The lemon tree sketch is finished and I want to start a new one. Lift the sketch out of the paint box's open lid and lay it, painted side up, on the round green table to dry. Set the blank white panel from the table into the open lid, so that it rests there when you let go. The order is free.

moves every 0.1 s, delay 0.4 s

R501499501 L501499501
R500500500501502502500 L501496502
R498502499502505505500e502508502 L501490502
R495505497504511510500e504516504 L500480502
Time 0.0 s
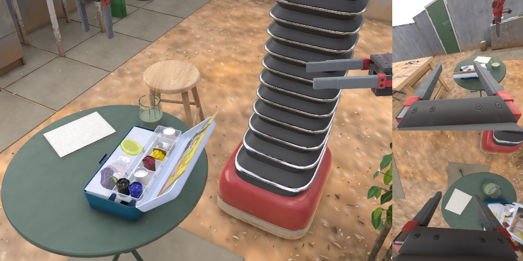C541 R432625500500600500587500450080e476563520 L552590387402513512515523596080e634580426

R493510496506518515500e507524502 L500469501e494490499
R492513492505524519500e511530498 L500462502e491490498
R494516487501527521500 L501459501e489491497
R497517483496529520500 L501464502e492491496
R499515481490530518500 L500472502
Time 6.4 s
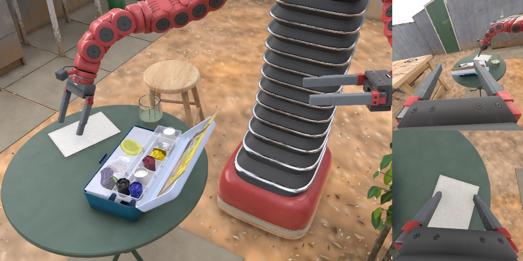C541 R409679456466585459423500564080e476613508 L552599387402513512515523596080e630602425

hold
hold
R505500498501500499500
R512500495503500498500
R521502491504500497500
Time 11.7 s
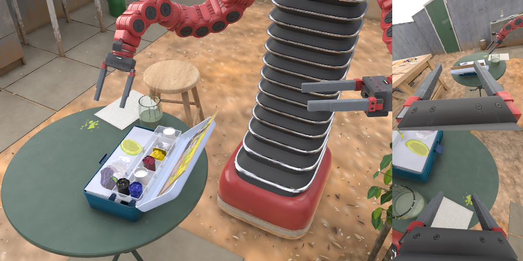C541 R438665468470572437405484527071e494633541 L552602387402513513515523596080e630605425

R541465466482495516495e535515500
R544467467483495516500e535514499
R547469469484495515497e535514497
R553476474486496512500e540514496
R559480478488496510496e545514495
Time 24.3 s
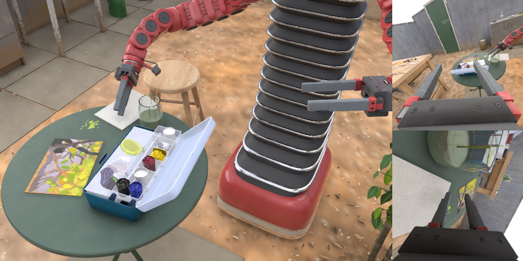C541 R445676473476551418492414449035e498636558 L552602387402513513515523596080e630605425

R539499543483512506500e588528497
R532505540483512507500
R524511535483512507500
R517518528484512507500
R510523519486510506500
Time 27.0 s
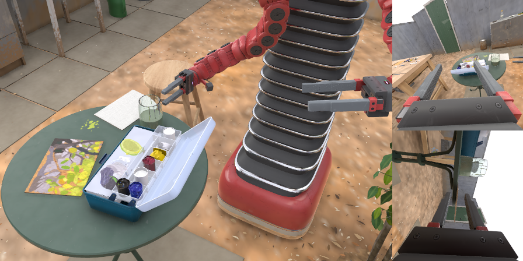C541 R476688505439500421500400499035e560663559 L552602387402513512515523596080e630605425

R491499488
R494499492
hold
hold
hold
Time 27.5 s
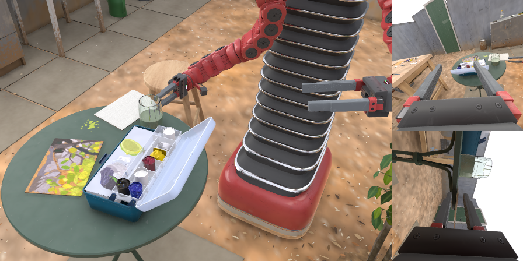C541 R469688498439500421501400500028e555664554 L552602387402513512515523596080e630605425

R500499501500500500472
hold
hold
hold
hold
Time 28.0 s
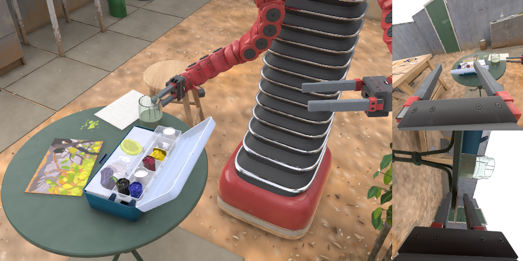C541 R468688495439500421501400499028e554664553 L552602387402513512515523596080e630605425

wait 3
R500496500
R500491499
R497481496
R493470492
R487458485
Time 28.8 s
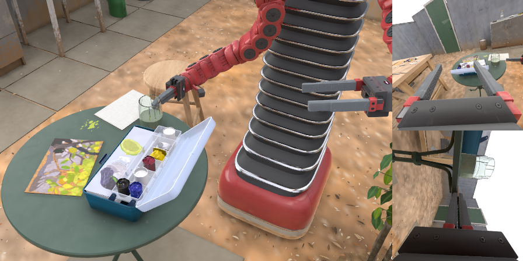C541 R468688495439500421500400500002e554664553 L552602387402513513515523596080e630605425

R482451480e489489505
R480446476
R480445474
R482445472499500499500
R485448469498499498500
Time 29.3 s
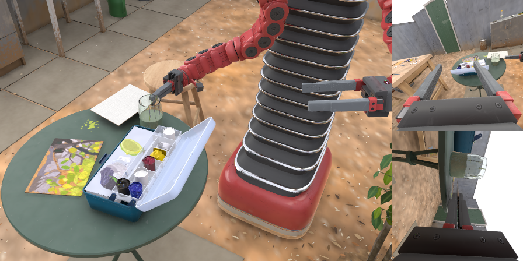C541 R466679493439501421500400499002e554662554 L552602387402513513515523596080e630605425

R492457466496497496500e453477520
R498466464495495494500e451475516
R503475464495494492500e447468514
R507478463495493491500e445461509
R508480462495493491500e447460499
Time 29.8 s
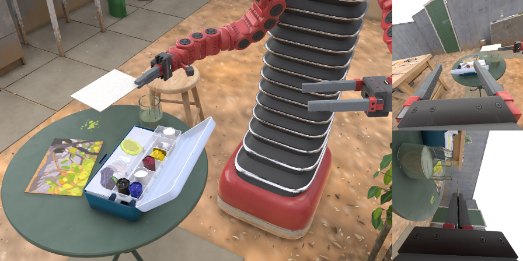C541 R458656481440502420498400499002e542655560 L552602387402513513515523596080e630605425

R509481460494493490500e456466488
R511479455494491488500e461471476
R513476449493490486500
R515474444493488485500
R516473442492488485500
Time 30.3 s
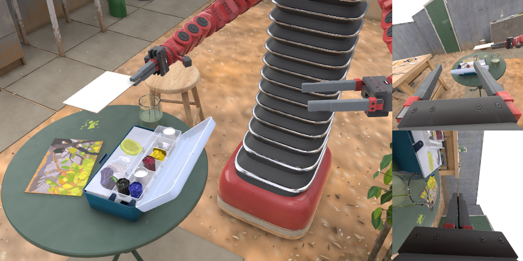C541 R459644464449503414486401505002e519640566 L552602387402513513515523596080e630605425

R517472442492488485500
R520475446492490485500
R527478454492493484500
R538484463492496483500
R548490473493500482500e511499476
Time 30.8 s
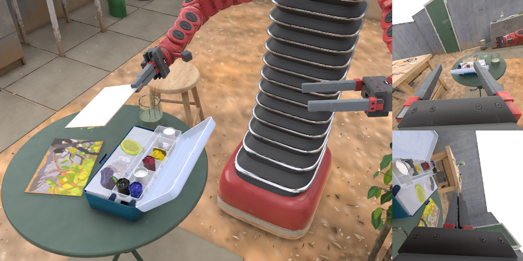C541 R463635443462503408467406511002e504629552 L552602387402513512515523596080e630605425

R556496481494503482500e521511479
R561501485495505481500e532524479
R561502487494505481500
R558502487494505482500
R553504488495504484500
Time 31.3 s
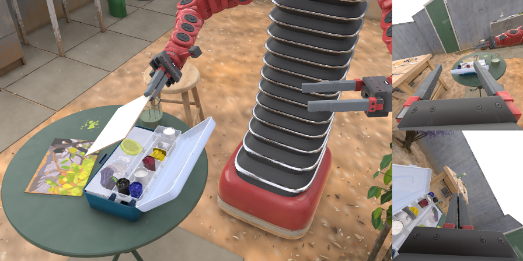C541 R477626420473498404441421518002e501625536 L552602387402513512515523596080e630605425

R541512491496503488500
R528517494497502492500
R515519497
R506515499
R502508501
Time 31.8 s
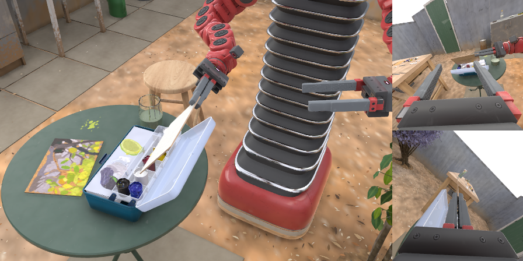C541 R501627414466499406425440528002e517637526 L552602387402513512515523596080e630605425

R501502501
R501499501500500499500
hold
R501498501500500500500
R500499501
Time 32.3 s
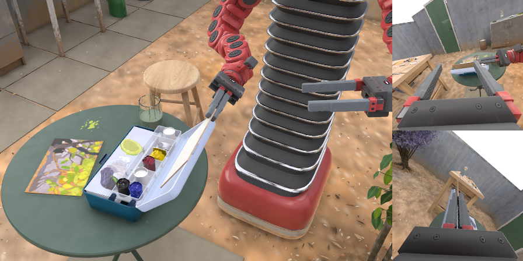C541 R511634412463500407420449532002e527645524 L552602387402513512515523596080e630605425

R499501501
R497504502
R495508503
R494511503
R494512503
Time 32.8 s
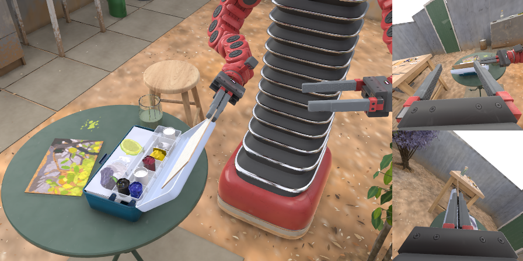C541 R511635412463500407420449531002e527645524 L552602387402513512515523596080e630605425

R494511503
R496508503
R498504502500500500526
R499501502
hold
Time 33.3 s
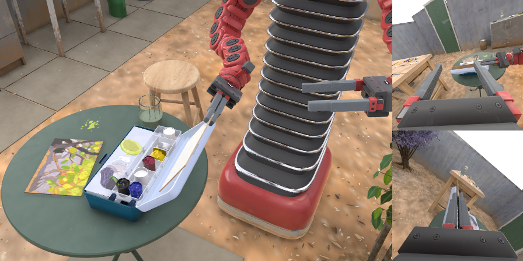C541 R509638412463500407420449532002e529647525 L552602387402513512515523596080e630605425

hold
hold
hold
hold
hold
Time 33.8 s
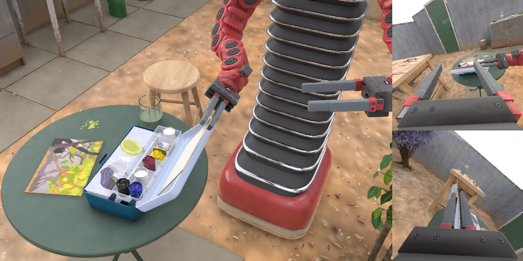C541 R508641413463500407420449531009e530648526 L552602387402513512515523596080e630605425

R502498504
R505495508500500500503
R510491513e496495509
R514487518500500500522
R520480520
R523474520499500500517
R522474516
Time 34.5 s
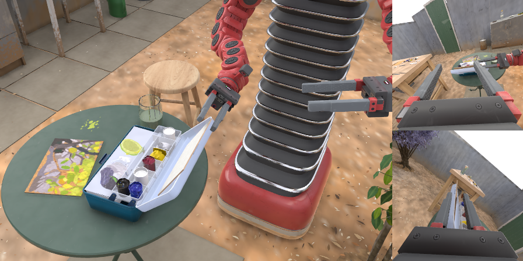C541 R508641414463500407420449532028e530648527 L552602387402513512515523596080e630605425

R518478512
R510487507
R504493504500500500500
hold
hold
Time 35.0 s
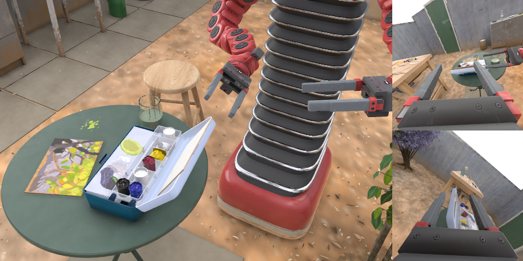C541 R516633421463500407420449531061e528644532 L552602387402513513515523596080e630605425

hold
hold
hold
hold
hold
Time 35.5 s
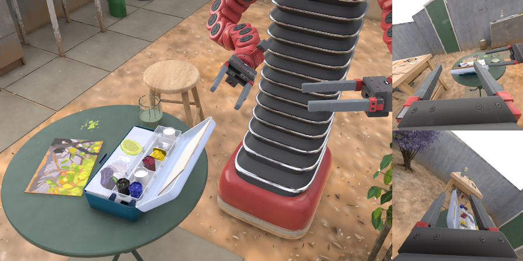C541 R519629423464500407420449531061e529643532 L552602387402513513515523596080e630605425

hold
hold
hold
hold
hold
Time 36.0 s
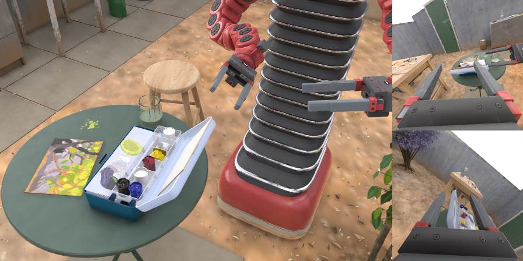C541 R519629423463500407420449531061e529643532 L552602387402513512515523596080e630605425

hold
hold
hold
hold
hold
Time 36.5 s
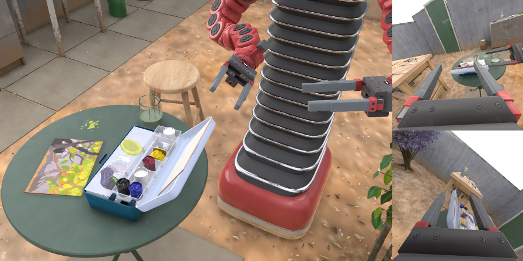C541 R519629423463500407420449531061e529643532 L552602387402513512515523596080e630605425

done
